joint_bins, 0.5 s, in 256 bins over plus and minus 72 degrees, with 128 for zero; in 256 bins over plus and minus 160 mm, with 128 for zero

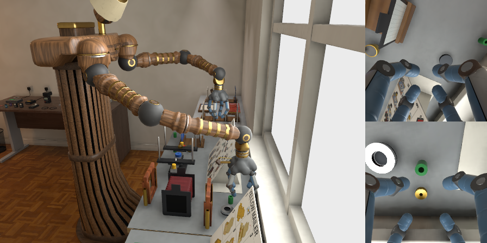R joints 42 77 -102 61 83 -71 -24, 829 -403 76, 4 0 -100, 70 71 3, 83, tips 0 -51 178, 51 0 179, 0 51 179, -51 0 179. L joints 45 90 -99 100 89 -81 -54, 698 217 238, 0 -1 -100, 33 95 -1, 38, tips 0 29 179, 29 0 179, 0 -29 179, -29 0 179. Torso joints 396. Base. Camera 728 -1551 835, -14 93 -34, 99 14 -2

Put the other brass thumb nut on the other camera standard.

128 128 128 128 128 128 128 108 128 128 128 128 128 128 128 128 128 128 128 128 128 128 128 128 128 128 128 50 128 128 128 128 128 128 128 128 128 128 128 128 128 128 128 128
